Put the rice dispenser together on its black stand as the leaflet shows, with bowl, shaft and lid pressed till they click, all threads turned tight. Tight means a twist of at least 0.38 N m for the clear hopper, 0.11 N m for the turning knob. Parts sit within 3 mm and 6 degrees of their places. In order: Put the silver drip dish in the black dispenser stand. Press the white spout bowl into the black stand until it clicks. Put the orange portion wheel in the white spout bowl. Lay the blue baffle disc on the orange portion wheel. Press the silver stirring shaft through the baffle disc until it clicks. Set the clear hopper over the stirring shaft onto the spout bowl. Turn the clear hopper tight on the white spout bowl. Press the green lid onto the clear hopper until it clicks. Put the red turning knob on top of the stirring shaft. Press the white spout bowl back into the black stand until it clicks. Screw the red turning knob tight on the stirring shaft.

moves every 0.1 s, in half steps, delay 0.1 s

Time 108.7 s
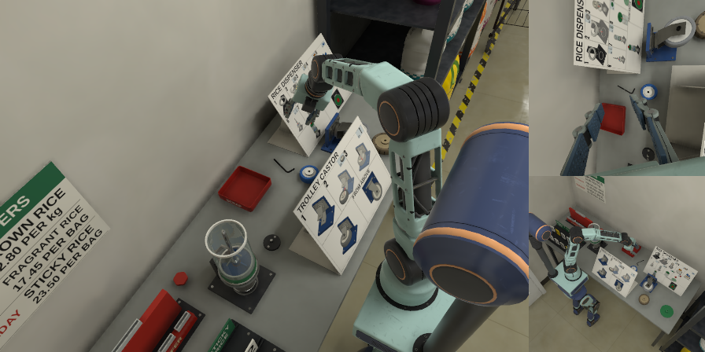C551 R496713481472588538591537481056e542619377

R569518583517504495500e514514540
R571520582518504493500
R575522581516504493500
R574524576514504491500
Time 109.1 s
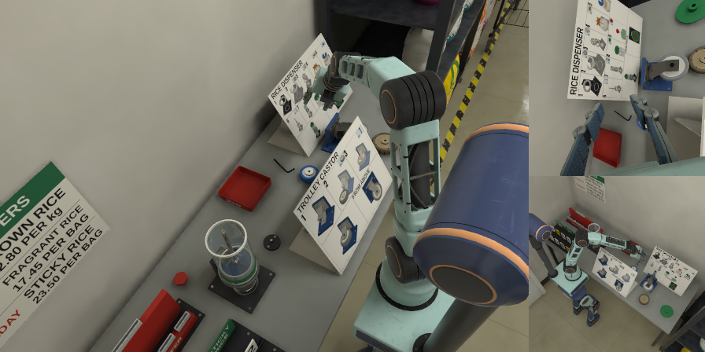C551 R512717499476584549592536483056e545622386

R575528573512504490500
R577530571513504488500
R582536570511504488500
R581540564509504487500
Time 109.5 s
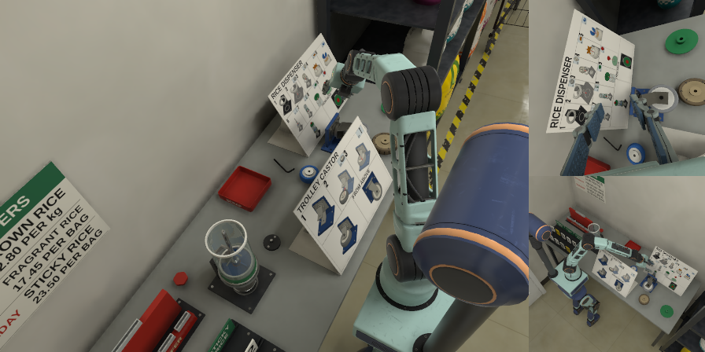C551 R528723515484581557594530484056e547627396

R584542560507506487500
R582548556505506487500
R581552551505504487500
R583556546505504487500
